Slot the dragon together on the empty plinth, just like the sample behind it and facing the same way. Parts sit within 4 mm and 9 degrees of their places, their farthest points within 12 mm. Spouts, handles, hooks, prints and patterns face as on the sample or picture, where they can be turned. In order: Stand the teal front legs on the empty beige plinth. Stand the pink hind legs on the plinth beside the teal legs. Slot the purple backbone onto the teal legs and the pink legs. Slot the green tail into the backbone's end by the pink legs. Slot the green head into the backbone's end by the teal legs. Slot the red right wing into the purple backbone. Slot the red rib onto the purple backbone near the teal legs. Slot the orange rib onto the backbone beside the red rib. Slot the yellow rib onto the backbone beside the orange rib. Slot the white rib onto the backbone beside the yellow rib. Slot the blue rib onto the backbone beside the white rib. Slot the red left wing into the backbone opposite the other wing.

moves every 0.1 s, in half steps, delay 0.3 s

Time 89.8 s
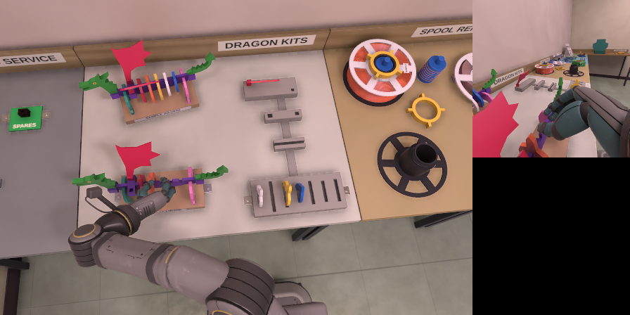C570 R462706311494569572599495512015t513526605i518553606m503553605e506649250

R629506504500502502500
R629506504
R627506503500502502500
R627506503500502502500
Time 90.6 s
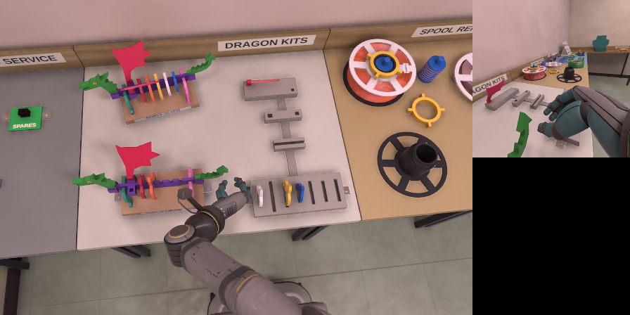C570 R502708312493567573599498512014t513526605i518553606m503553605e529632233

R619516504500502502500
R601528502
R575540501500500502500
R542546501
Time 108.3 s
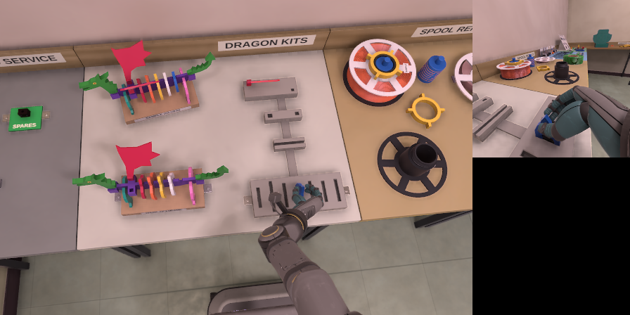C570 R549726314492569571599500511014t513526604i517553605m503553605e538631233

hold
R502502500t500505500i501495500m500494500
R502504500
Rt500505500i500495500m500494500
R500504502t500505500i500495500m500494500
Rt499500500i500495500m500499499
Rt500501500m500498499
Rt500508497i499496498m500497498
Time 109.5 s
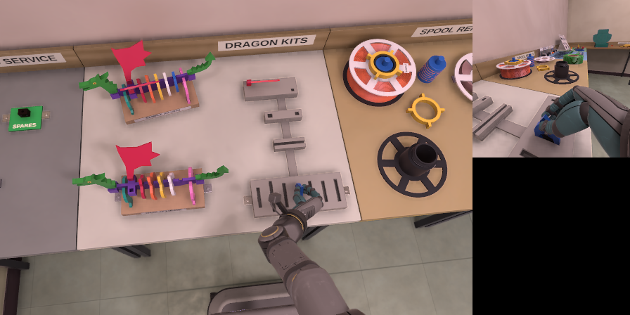C570 R549727314492569571599500511003t513530605i518545606m503546605e538631234

R471436497500502500500t502516494m500493497
R441436493
R414440490
R392448487498500498500
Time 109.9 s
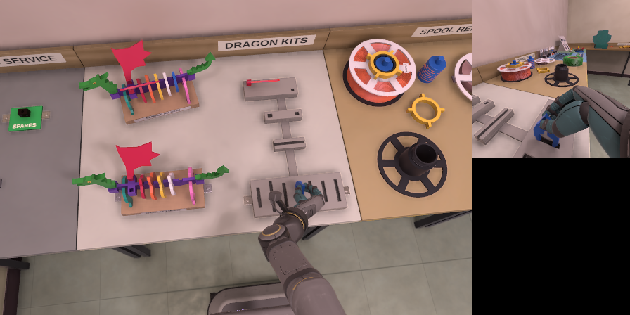C570 R548721314492569571599500511002t513531604i518546605m504546606e537630229

R383452486
R383456486
R383456486
R384456488
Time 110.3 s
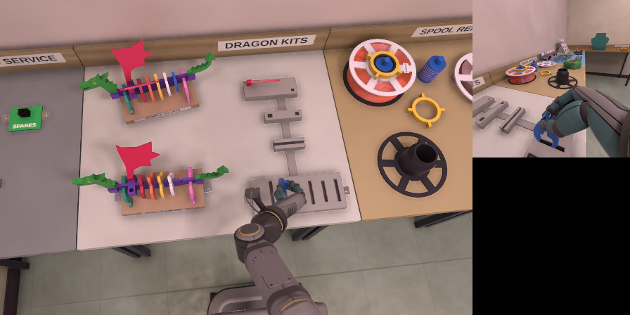C570 R533710312493570571599499511002t513531604i518546605m504546606e535629220

R384454490
R384454494500502500500
R385454498
R388456506
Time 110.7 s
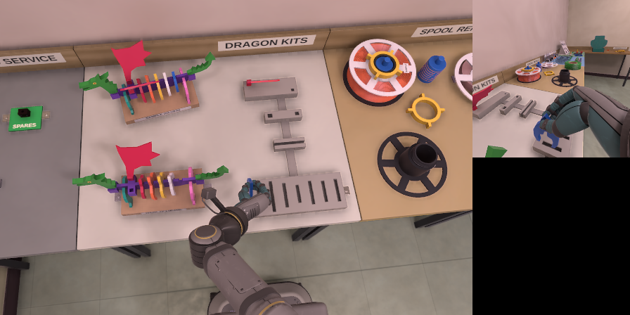C570 R512703309493570571599499510002t513531604i518546605m504546606e533629222

R393458515498500500500
R406474526
R419496532500500498500
R434530534e456544572
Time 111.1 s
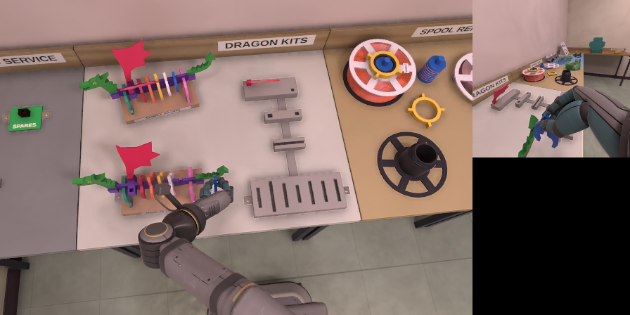C570 R491695309494570571600499509002t513531604i518546605m504546606e529631231

R445558531
R459572523500500500500
R467572514
R479556509
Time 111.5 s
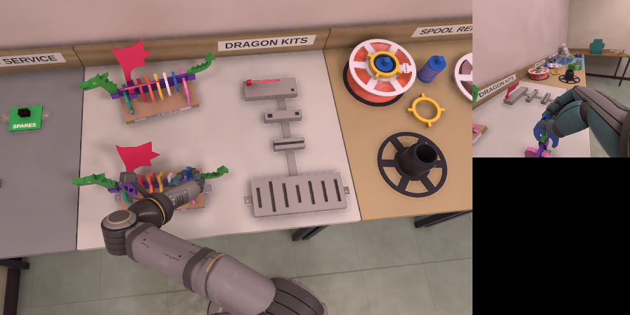C570 R477695314495571570600498509002t513531604i518546605m504546606e521637243

R489540505
R494522503
hold
hold
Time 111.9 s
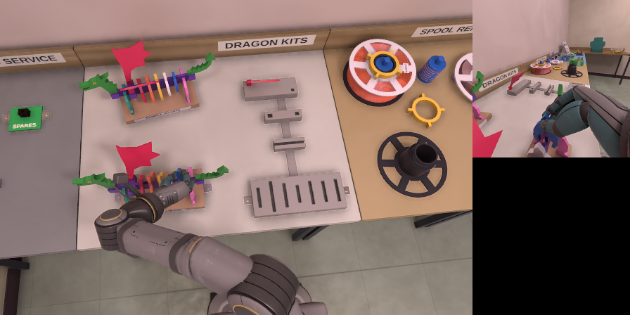C570 R471707316496571570600497509002t513531604i518546605m504546606e514645251

hold
R504498501
hold
R504500501498500500500
R502500502494498499500
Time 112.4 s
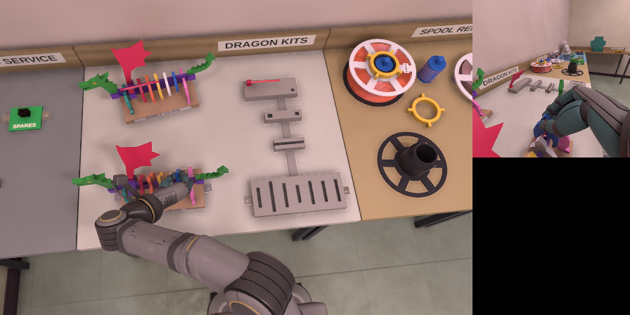C570 R471709317495571570600498509002t513531604i518546605m504546606e513646253

R502502504492496499500
R504502503492496499500
R504506503
R504510501498498498500
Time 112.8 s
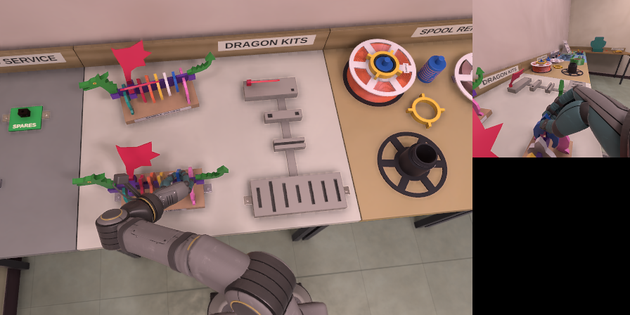C570 R471709317495572569599497510002t513531604i518546605m504546606e514646253

R502516500
R502518500
R502518500
R502518500
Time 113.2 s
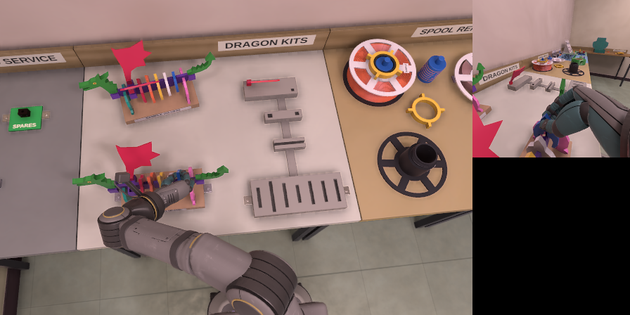C570 R471710317495574567599497512002t513531604i518546605m504546606e514646253

R502520500
R502520500
R502522500500500500500
R500522500502500500500
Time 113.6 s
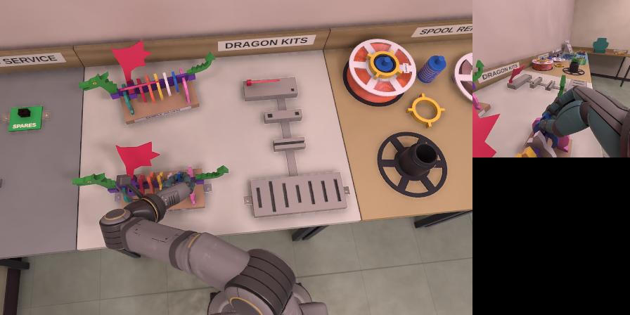C570 R471713317495574567599497512002t514531604i518546605m504545605e513647254

R500520500504500498500
hold
hold
hold
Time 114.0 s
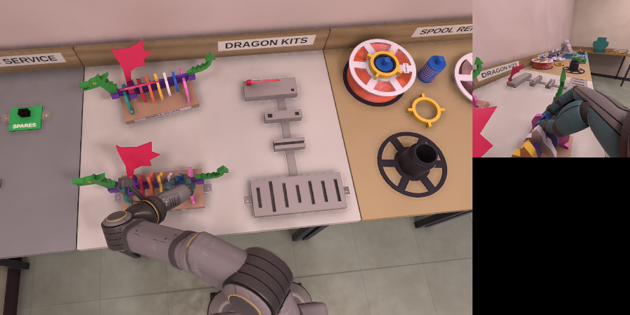C570 R471716317495574567599496512002t514531604i518546605m504545605e513648254

R502506502t500509497i499495498m500497499
R504504501t499500500i500500501m500499500
R504502501t500499500i500501500m500501500
R506498499t500499500i500502500m500502500
R505482493t500499499i500502499m500503500
R509466489500496498500t500498500i500503500m500504501
